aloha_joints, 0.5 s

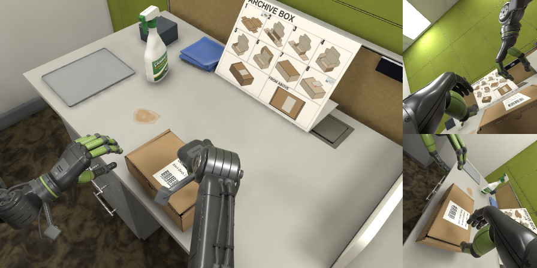R joints 86 43 -89 85 105 -51 -45, 564 -132 149, 20 -1 -98, 21 98 4, 45, tips 15 17 124, 21 77 125, 4 77 125, -12 77 122, -28 79 109. L joints 9 16 -57 125 -69 -63 68, 443 28 167, 88 -2 -47, -47 -2 -88, 30, tips 15 -24 124, 21 -69 125, 4 -69 125, -12 -69 121, -27 -71 110. Torso joints 356. Base. Camera 291 -443 781, 44 48 -76, 74 -67 1
[0.157, 0.282, -0.996, 2.181, -1.210, -1.105, 1.187, 0.32, 0.015, -0.024, 0.124, 0.021, -0.069, 0.125, 0.004, -0.069, 0.125, -0.012, -0.069, 0.121, -0.027, -0.071, 0.110, 1.509, 0.743, -1.552, 1.488, 1.827, -0.892, -0.785, 0.47, 0.015, 0.017, 0.124, 0.021, 0.077, 0.125, 0.004, 0.077, 0.125, -0.012, 0.077, 0.122, -0.028, 0.079, 0.109, 0.356, 0.000, 0.000, 0.000]

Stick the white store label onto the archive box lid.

[0.159, 0.281, -0.995, 2.185, -1.207, -1.106, 1.182, 0.32, 0.015, -0.024, 0.124, 0.021, -0.069, 0.125, 0.004, -0.069, 0.126, -0.012, -0.069, 0.121, -0.027, -0.071, 0.110, 1.522, 0.754, -1.462, 1.174, 1.992, -1.095, -1.110, 0.62, 0.015, 0.010, 0.124, 0.021, 0.083, 0.125, 0.004, 0.083, 0.125, -0.012, 0.084, 0.122, -0.028, 0.086, 0.109, 0.355, 0.000, 0.000, 0.000]
